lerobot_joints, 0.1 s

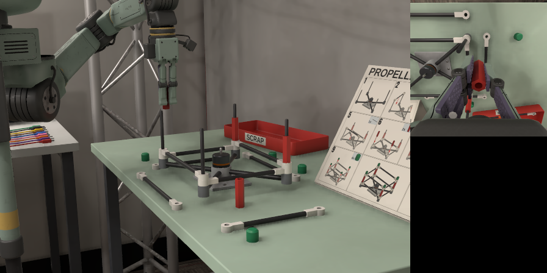R joints -38 113 60 122 -125 -100 100, 510 -175 190, 1 0 -100, 23 97 0, 16. Torso joints 578. Base. Camera -239 -1395 389, 57 80 -21, 81 -58 -3
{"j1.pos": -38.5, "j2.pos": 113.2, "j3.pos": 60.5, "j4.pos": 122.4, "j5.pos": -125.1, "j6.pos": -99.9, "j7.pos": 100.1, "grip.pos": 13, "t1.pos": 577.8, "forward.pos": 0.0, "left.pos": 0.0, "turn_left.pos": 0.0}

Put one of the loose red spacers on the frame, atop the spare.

{"j1.pos": -35.0, "j2.pos": 115.0, "j3.pos": 57.7, "j4.pos": 122.3, "j5.pos": -128.7, "j6.pos": -100.3, "j7.pos": 94.7, "grip.pos": 0, "t1.pos": 577.6, "forward.pos": 0.0, "left.pos": 0.0, "turn_left.pos": 0.0}
